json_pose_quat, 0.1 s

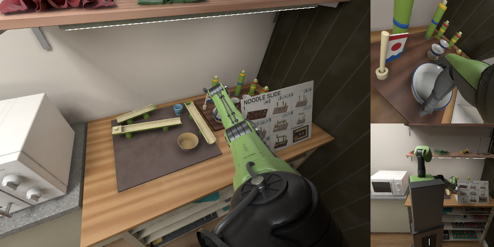R 502 -663 46, 5 0 -100, -7 -100 -1, 96, tips 15 -22 119, 21 116 119, 4 112 121, -12 111 119. Base. Head -40 45. Camera 113 -53 643, 54 -45 -70, -64 -77 0
{"arm": {"position": [0.502, -0.663, 0.046], "rotation": [0.002, -0.999, 0.037, -0.024], "gripper": 0.096, "thumb": [0.015, -0.022, 0.119], "index": [0.021, 0.116, 0.119], "middle": [0.004, 0.112, 0.121], "ring": [-0.012, 0.111, 0.119]}, "base": [0.000, 0.000, 0.000], "head": [-0.696, 0.782]}

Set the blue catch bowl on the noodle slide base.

{"arm": {"position": [0.502, -0.663, 0.053], "rotation": [0.002, -0.999, 0.042, -0.024], "thumb": [0.015, -0.025, 0.117], "index": [0.021, 0.118, 0.117], "middle": [0.004, 0.115, 0.119], "ring": [-0.012, 0.114, 0.117]}}
